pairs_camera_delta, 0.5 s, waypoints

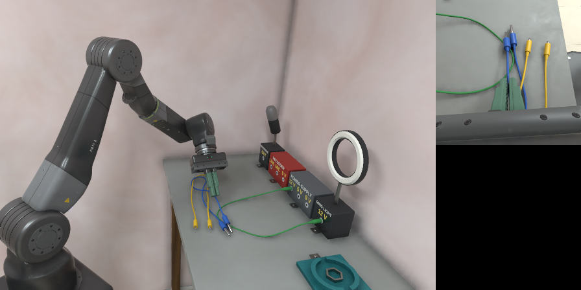R -10 147 962, 20 94 -29, -93 9 -35, 3. Base. Camera 1373, 6 -92 -39

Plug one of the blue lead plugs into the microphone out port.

position x=+29 y=-97 z=+0 rotation rx=+1.1 ry=-17.2 rz=-6.8 grip=-3 | base forward=+0 left=+0 turn_left=+0.0
